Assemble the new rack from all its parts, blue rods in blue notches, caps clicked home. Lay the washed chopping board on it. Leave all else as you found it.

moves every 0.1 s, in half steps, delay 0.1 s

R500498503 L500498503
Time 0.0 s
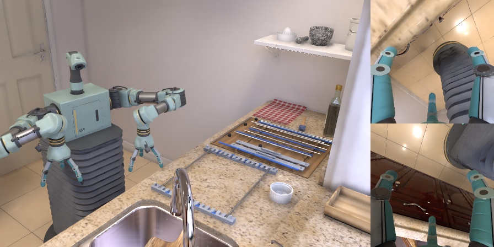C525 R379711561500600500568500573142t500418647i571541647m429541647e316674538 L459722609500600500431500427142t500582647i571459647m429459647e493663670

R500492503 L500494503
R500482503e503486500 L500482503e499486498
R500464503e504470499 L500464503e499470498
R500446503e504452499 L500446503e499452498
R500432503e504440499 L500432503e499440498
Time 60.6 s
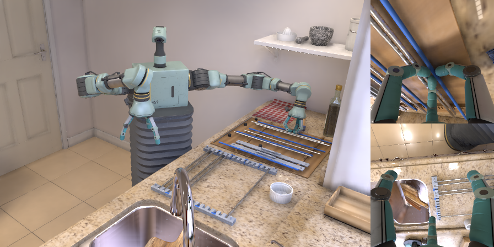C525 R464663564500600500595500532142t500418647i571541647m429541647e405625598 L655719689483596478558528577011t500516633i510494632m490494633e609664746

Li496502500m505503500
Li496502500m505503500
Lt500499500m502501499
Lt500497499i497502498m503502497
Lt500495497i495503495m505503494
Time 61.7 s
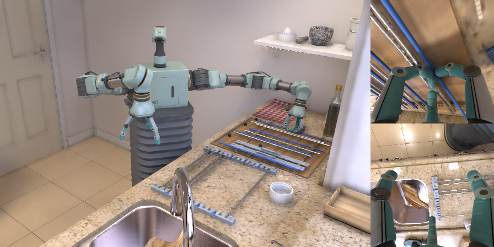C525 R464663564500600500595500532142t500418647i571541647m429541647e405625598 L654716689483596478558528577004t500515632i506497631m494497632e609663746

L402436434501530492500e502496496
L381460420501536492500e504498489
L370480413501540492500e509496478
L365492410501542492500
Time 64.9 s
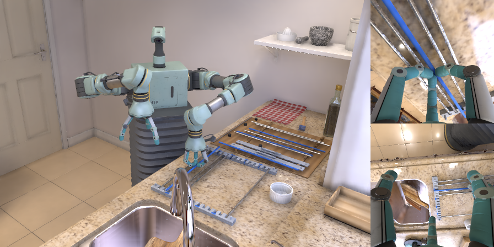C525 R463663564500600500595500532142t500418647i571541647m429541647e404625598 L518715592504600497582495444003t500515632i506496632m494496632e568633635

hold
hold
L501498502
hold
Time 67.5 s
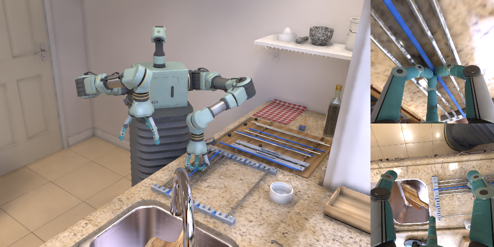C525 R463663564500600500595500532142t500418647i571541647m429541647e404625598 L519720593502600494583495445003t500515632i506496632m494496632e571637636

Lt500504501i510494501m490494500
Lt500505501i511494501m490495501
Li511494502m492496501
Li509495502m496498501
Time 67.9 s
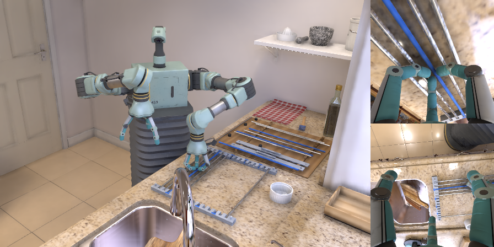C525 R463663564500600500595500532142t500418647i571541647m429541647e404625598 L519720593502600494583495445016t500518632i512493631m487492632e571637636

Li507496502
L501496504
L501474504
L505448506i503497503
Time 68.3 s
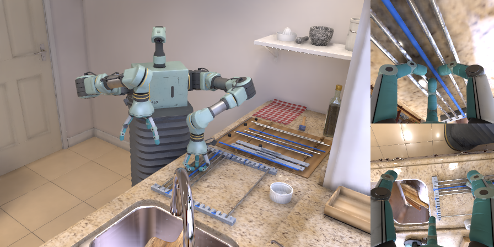C525 R463663564500600500595500532142t500418647i571541647m429541647e404625598 L520720593502600494583495445024t500520632i518490631m483490633e571637636

L522420519500492503500
L546408537499484506500i497501500
L578424559499474511500i496502499e587458577
L601450576498468514500i496503499
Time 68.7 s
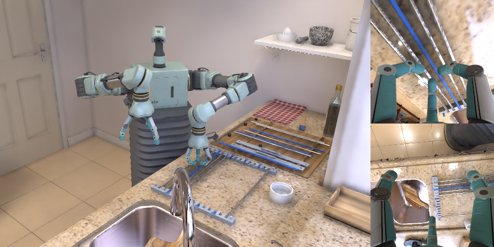C525 R463663564500600500595500532142t500418647i571541647m429541647e404625598 L522712595501600494585496447027t500520632i521488634m483490633e575631639

L617476589499462516500
L623490594499460516500
L624496596499460516500
L624498596498460517500
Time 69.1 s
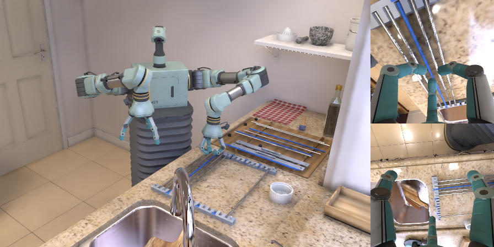C525 R463663564500600500595500532142t500418647i571541647m429541647e404625598 L537706607495600493593502463024t500520632i517490633m483490633e592629656

L624498596498460517500
L624498596499458516500
L624498596499458516500
L622498596499458516500
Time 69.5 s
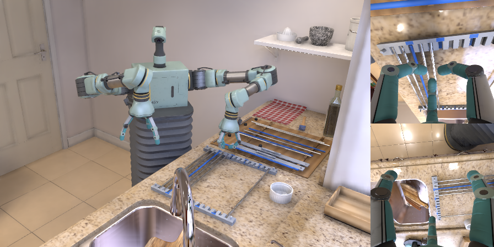C525 R463663564500600500595500532142t500418647i571541647m429541647e404625598 L556706621488599490598510483024t500520632i517490633m483490633e608634680

L622498596499458516500
L622498596499460516500
L623498594499460516500
L622498596499460516500
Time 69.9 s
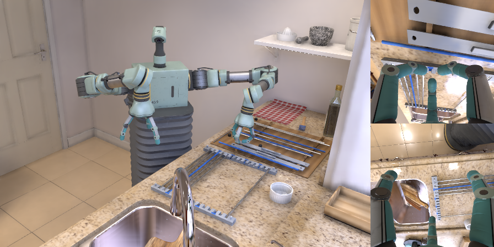C525 R464663564500600500595500532142t500418647i571541647m429541647e404625598 L574706635482597486598518504024t500520632i517490633m483490633e615642707

L622498596499458516500
L622498596499458516500
L622500596501458517500e473564619
L622498596499460516500
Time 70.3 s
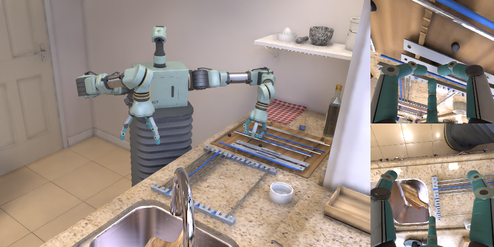C525 R464663564500600500595500532142t500418647i571541647m429541647e404625598 L593706649477596481593527525024t500520632i517490633m483490633e614652730

L622498596499460516500
L622500596499460516500
L622498596499458516500
L622498596499458516500e478524547
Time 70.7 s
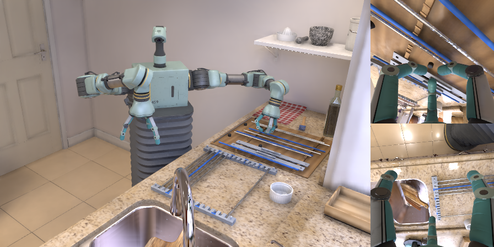C525 R464663564500600500595500532142t500418647i571541647m429541647e405625598 L611706663474593475583535543024t500520632i517490633m483490633e609661746

L622498596499458516500e482514536
L622500596498460517500e487510525
L619508595499460516500e494502512
L612520590499462516500
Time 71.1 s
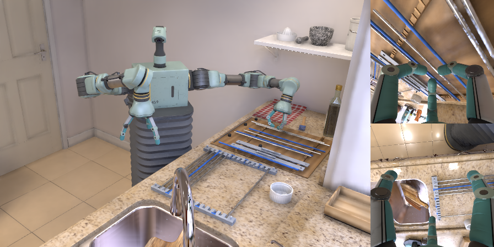C525 R464663564500600500595500532142t500418647i571541647m429541647e405625598 L630706677472591468569542559024t500520632i517490633m483490633e606664753

L584538569500470510500
L551552544
L524546522501490502500
hold
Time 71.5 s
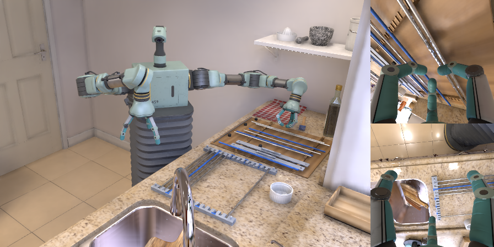C525 R464663564500600500595500532142t500418647i571541647m429541647e404625598 L644711688471588463555547569024t500520632i517490633m483490633e605664754

L501510504500498500500
hold
hold
hold
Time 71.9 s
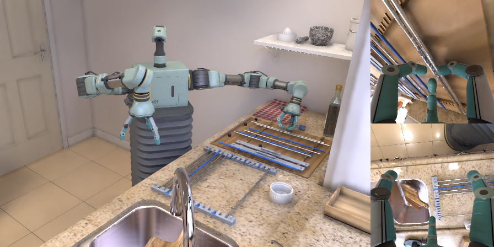C525 R463663564500600500595500532142t500418647i571541647m429541647e404625598 L645714689472588463553547571024t500520632i517490633m483490633e605665754

hold
hold
L496496501
L494494499
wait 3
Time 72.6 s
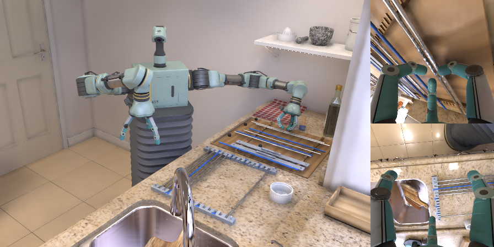C525 R464663564500600500595500532142t500418647i571541647m429541647e404625598 L645714689472588462553547570024t500520632i517490633m483490633e605665754

L496504501
L494512499
L494518499
L496518501
L496512501
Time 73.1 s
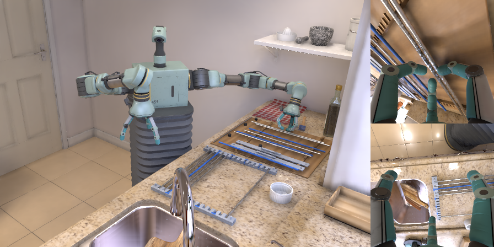C525 R464663564500600500595500532142t500418647i571541647m429541647e404625598 L645716689472588463553547571024t500520632i517490633m483490633e605665754

hold
hold
hold
Lt500496500i496502500m504502500
Li495502500m504503500
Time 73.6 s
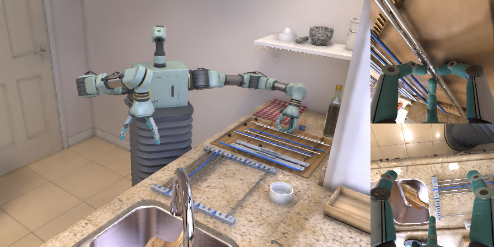C525 R463663564500600500595500532142t500418647i571541647m429541647e404625598 L645718689472588463553547570023t500520632i517491633m483490633e605665754

Lt500496500i495502500m504503500
L498498501t500496500i496502500m504503500
Lt500496500i496503500m504502500
Lt500501500i496503500m504502500
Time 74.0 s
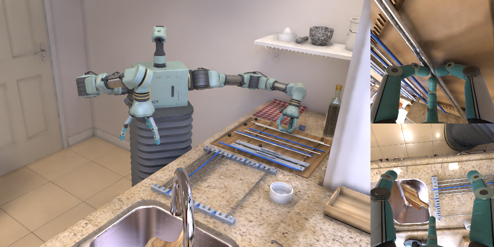C525 R464663564500600500595500532142t500418647i571541647m429541647e405625598 L645718689472588463553547571013t500515632i512493632m488493632e605665754

Li496503500m504502500
Li501500500m504502500
Li501499500m504502500
Lm504502500
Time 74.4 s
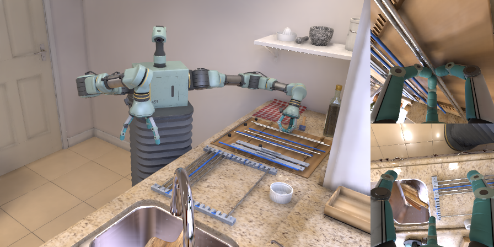C525 R464663564500600500595500532142t500418647i571541647m429541647e405625598 L645718689472588462553547570007t500516632i508495632m492495632e605665754

Lt500498499i498501499m501501499
Lt500496498i495503497m503502497
L497494502
L496470501i495503497
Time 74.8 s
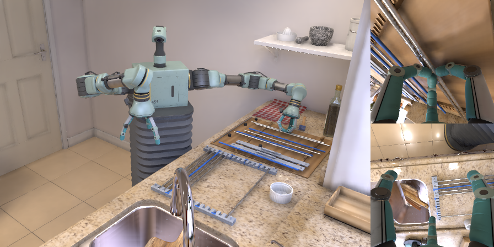C525 R464663564500600500595500532142t500418647i571541647m429541647e404625598 L645718689472588463553547570006t500516632i508495632m494496632e605665754

L491442495500502500500t500497499e504490495
L468424472500510497500t500496498i495503497m504503496e509486488
L442422444501522494500t500495498i495503497m505503496e511482481
L415442416501534492500i494504496m506504495e515484471
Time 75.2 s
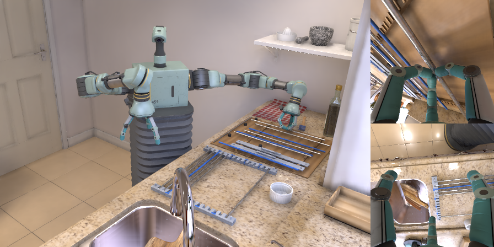C525 R464663564500600500595500532142t500418647i571541647m429541647e404625598 L644712688471588463554547570005t500515632i507496632m494496632e605665754

L397464400501540492500
L389482391501544492500
L385492387501544492500
L385496387500546490500
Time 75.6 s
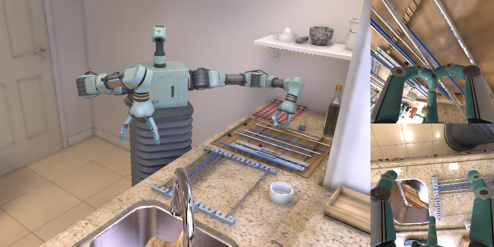C525 R463663564500600500595500532142t500418647i571541647m429541647e404625598 L631706674469590469568544559004t500515632i507495632m494496632e608662749

L385496387500546490500
L383496388500546490500
L382496386500546490500
L382496386500544490500
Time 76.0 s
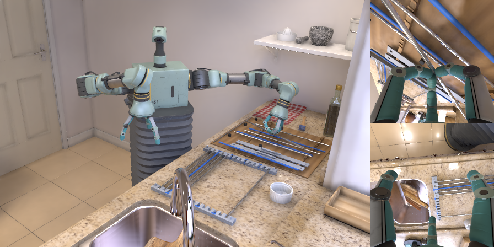C525 R464663564500600500595500532142t500418647i571541647m429541647e405625598 L615705657468592477582539542004t500515632i507495632m494496632e612656738

L382496386501544489500e514436358
L383496388503544490500e506436351
L383494388501546492500e495434340
L383496388500546490500
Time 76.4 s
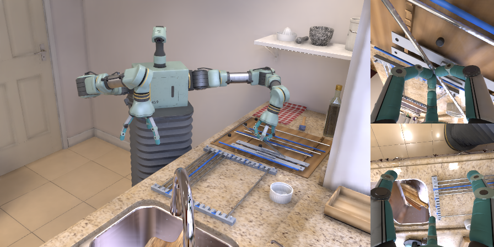C525 R464663564500600500595500532142t500418647i571541647m429541647e405625598 L598706640468594486591534522004t500515632i507495632m494496632e615647719

L383496388500546490500
L383496388500544490500
L382496386500544490500
L382496386500544490500
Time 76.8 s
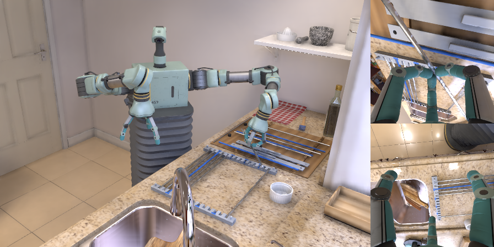C525 R464663564500600500595500532142t500418647i571541647m429541647e404625598 L581705623471595494596529500004t500515632i507495632m494496632e613639695

L382496386500546490500
L382496386500546490500
L382496386500546490500
L382498386501546489500
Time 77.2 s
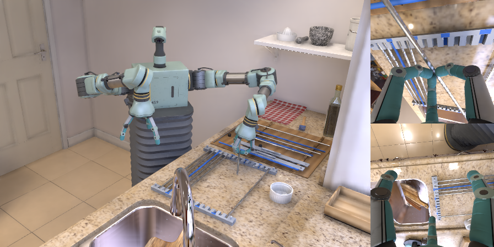C525 R464663564500600500595500532142t500418647i571541647m429541647e404625598 L565705605475597501594524478004t500515632i507495632m494496632e603635670

L382500386501544489500
L385510389500544490500
L392526399501540492500
L418548427501530494500
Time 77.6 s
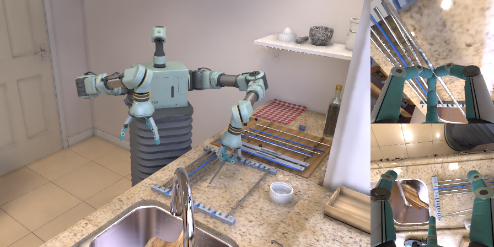C525 R463663564500600500595500532142t500418647i571541647m429541647e404625598 L548706588482598508588520456004t500515632i507495632m494496632e585633648

L449562456499518496500
L478552481
L495532496497504500500
hold
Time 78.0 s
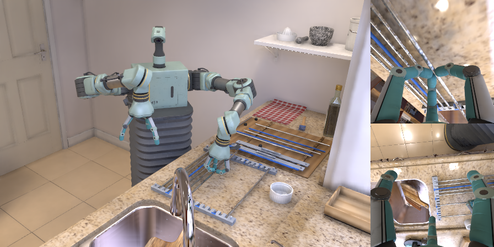C525 R463664564500600500595500532142t500418647i571541647m429541647e404625598 L538714578486598511582518445004t500515632i507495632m494496632e572639636

hold
hold
hold
hold
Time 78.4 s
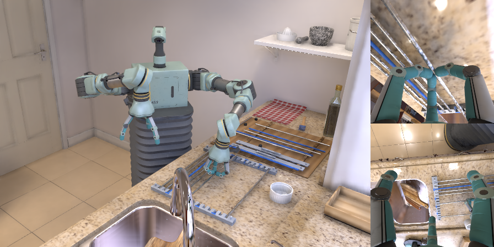C525 R463663564500600500595500532142t500418647i571541647m429541647e404625598 L538716578486598510581517444004t500515632i507495632m494496632e572640636

hold
L501498504
L502498506
hold
hold
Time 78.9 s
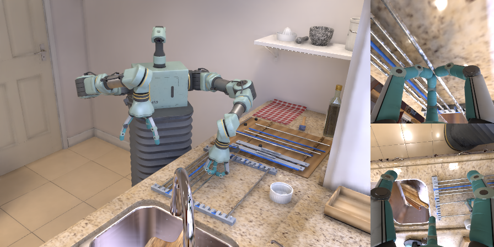C525 R463663564500600500595500532142t500418647i571541647m429541647e404625598 L538716578485598510581517444004t500515632i507495632m494496632e572640636

hold
hold
L497506502
L496514501500502500500
L496518501
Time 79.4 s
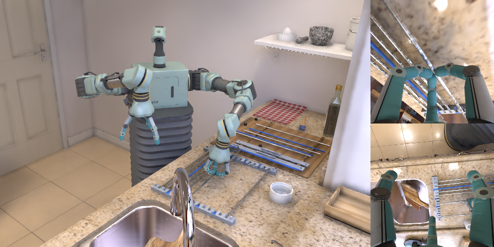C525 R463663564500600500595500532142t500418647i571541647m429541647e404625598 L538716578485598510581517444004t500515632i507495632m494496632e573640636

L497516502
L501512504
L503506508
L503504508
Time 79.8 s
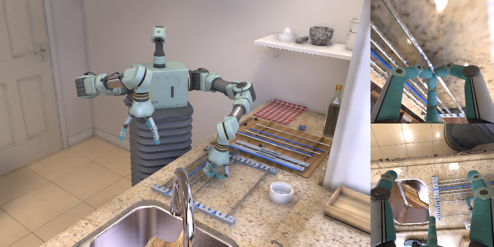C525 R463663564500600500595500532142t500418647i571541647m429541647e404625598 L538719578486598510581518444004t500515632i507495632m494496632e572642636

L502504506502500499500
L501506504t500495497i494504495
L501506504
L501504504502500499500
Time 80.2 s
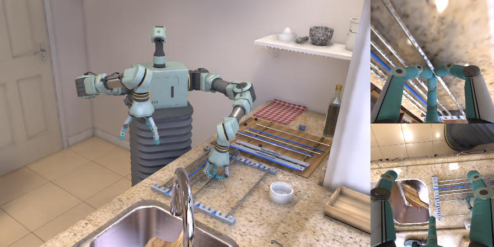C525 R463663564500600500595500532142t500418647i571541647m429541647e404625598 L538720578486598511581518444004t500515632i506495632m494496632e572643635

hold
hold
hold
hold
Lt500497498i498502497m502502496
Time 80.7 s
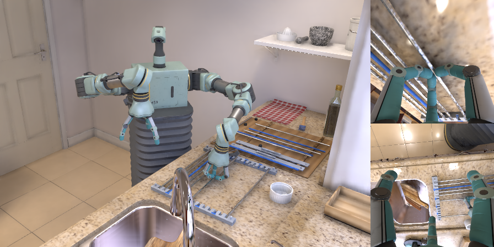C525 R463663564500600500595500532142t500418647i571541647m429541647e404625598 L538721578486598511581518444004t500514632i506495632m494496632e572643635

Lt500502500i505498500m495498499
Lt500505501i510495501m490495501
Li510496501m489495501
Lt500504501
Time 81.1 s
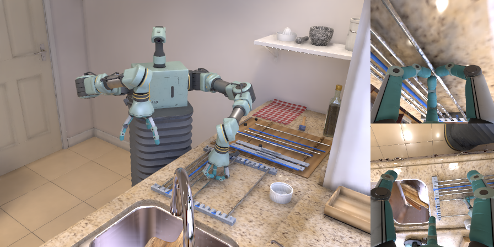C525 R463663564500600500595500532142t500418647i571541647m429541647e404625598 L538721578486598511581518444014t500517632i512493632m489493632e572643635

Lm496498500
hold
L498492501
L500470503
L502440506
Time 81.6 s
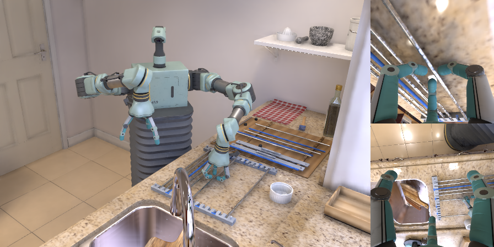C525 R463663564500600500595500532142t500418647i571541647m429541647e404625598 L538721578486598511581518444024t500520633i517491632m483490632e572643635

L521416524499492498500t500499500
L547406547500482497500
L576426573499470496500e578442569
L599452593502462496500
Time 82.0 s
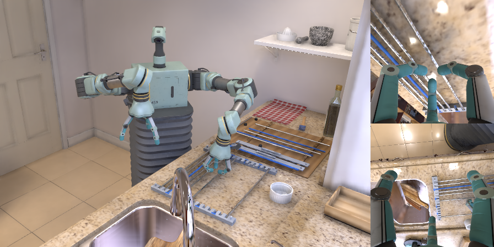C525 R463663564500600500595500532142t500418647i571541647m429541647e404625598 L540711580487599511582517446023t500519633i517491632m483490632e575637638

L612478606501456494500
L617492609502454496500
L618496611501454494500
L617498612501454494500
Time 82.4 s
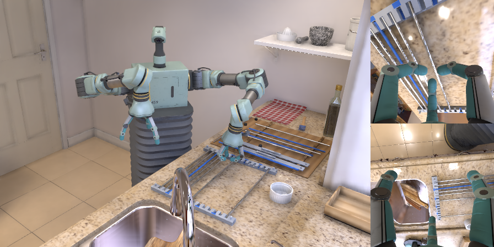C525 R463663564500600500595500532142t500418647i571541647m429541647e404625598 L555705594487599508592515464023t500519633i517491632m483490632e590631653

L617496612501454494500
L617498612501454494500
L617498612501454494500
L617498612502454493500
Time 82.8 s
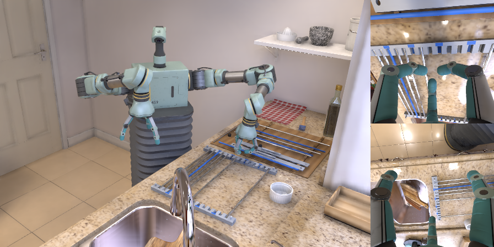C525 R463663564500600500595500532142t500418647i571541647m429541647e404625598 L573705611488599505598512487023t500519633i517491632m483490632e604631673

L615498611502454493500
L615498611502454493500
L614498609501454494500e535550627
L615498611501452494500e527556623
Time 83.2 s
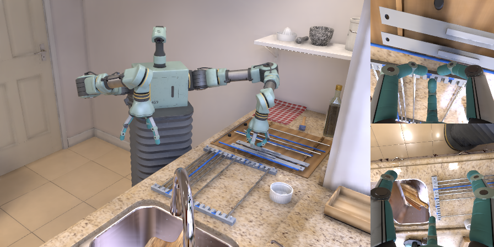C525 R464663564500600500595500532142t500418647i571541647m429541647e404625598 L591705627490599503599509511023t500519633i517491632m483490632e612634694

L615496611501452494500
L617496612502452493500
L615496611502454493500
L615498611502454493500
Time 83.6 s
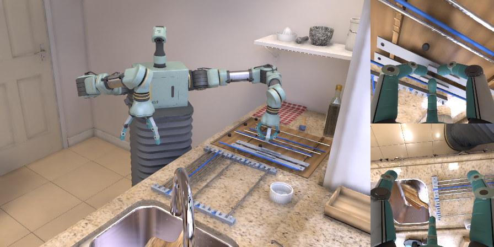C525 R464663564500600500595500532142t500418647i571541647m429541647e404625598 L609705643492600501593507535023t500519633i517491632m483490632e615643714

L615498611502454493500
L615498611501454492500
L615498611501454492500
L614500609501454492500
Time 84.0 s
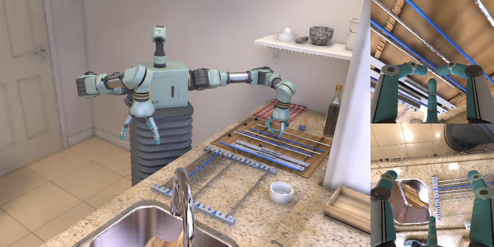C525 R464663564500600500595500532142t500418647i571541647m429541647e404625598 L626706660495600500583504556023t500519633i517491632m483490632e614651729

L611510609502454493500
L604524602501456494500
L578544579502468496500e491528525
L548558549500480497500e495520514
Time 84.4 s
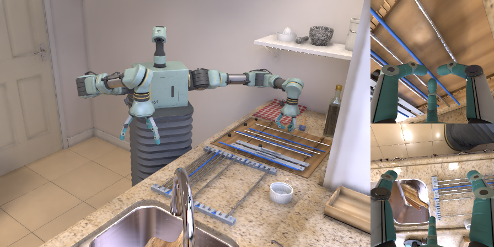C525 R464663564500600500595500532142t500418647i571541647m429541647e404625598 L643707676498600500567501574023t500519633i517491632m483490632e612657739

L521550524
L506532511500496497500
hold
hold
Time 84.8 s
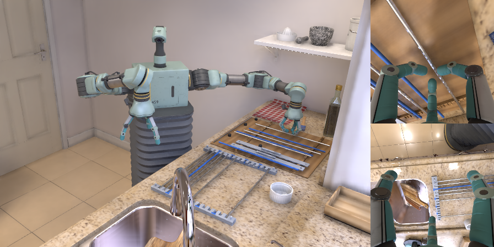C525 R464663564500600500595500532142t500418647i571541647m429541647e404625598 L650715682499600500560500580023t500519633i517491632m483490632e611660741

hold
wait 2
L497496500
L496494498
hold
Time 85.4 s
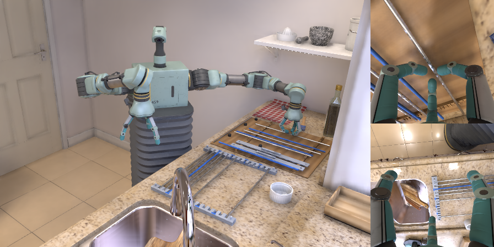C525 R464663564500600500595500532142t500418647i571541647m429541647e404625598 L650716682500600500560500580023t500519633i517491632m483490632e611661741

hold
hold
L497496502
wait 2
L497504502
L497510502
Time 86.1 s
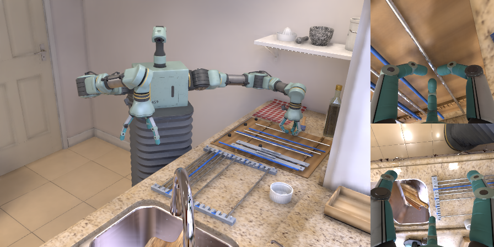C525 R464663564500600500595500532142t500418647i571541647m429541647e404625598 L650715682500600500560500580023t500519633i517491632m483490632e611660741

L497516502
L497518502
hold
hold
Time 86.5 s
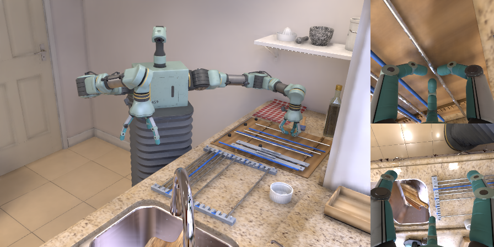C525 R464663564500600500595500532142t500418647i571541647m429541647e404625598 L650718682500600500560500580023t500519633i517491632m483490632e611661741

hold
hold
hold
Lt500495500i496502501m504502501
hold
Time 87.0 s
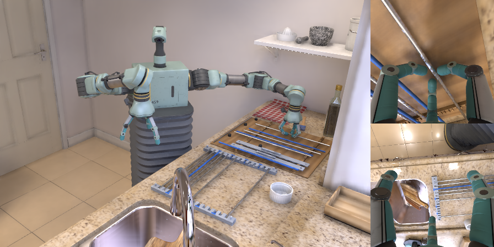C525 R464663564500600500595500532142t500418647i571541647m429541647e404625598 L649719682500600500560500580023t500519633i517491632m483490632e611661741

Lt500495500i496502500m504502500
Lt500498500i495503500m505503500
Lt500501499i495503499m505503499
Lm505503500
